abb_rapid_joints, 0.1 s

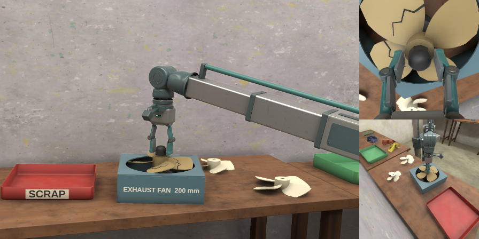R joints 53 100 185 188 0 -100 83, 548 -651 136, 0 0 -100, 69 -72 0, 45. Torso joints 565. Base. Camera 1110 935 524, -36 -92 -17, -93 36 4
MoveAbsJ [52.6,100.3,185.3,188.1,0.0,-100.2,83.4], vmax, fine, tool0;
g_MoveTo 45.5;
Set_torso [565.1];
Set_base [0.0,0.0,0.0];

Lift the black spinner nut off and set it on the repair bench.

MoveAbsJ [52.6,100.3,185.4,188.1,0.0,-100.3,118.9], vmax, fine, tool0;
Set_base [-0.2,0.0,0.0];
